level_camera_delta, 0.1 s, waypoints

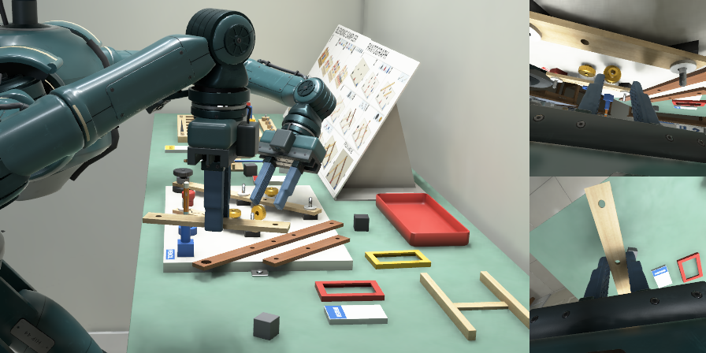R -49 303 990, -1 100 -1, 16 1 99, 24. L 16 406 1437, -38 73 -57, 83 0 -56, 38. Base. Camera 442, 1 25 97, 100 -2 0

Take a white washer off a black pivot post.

R501500501500498500495 L501487501512500491500 B500500500
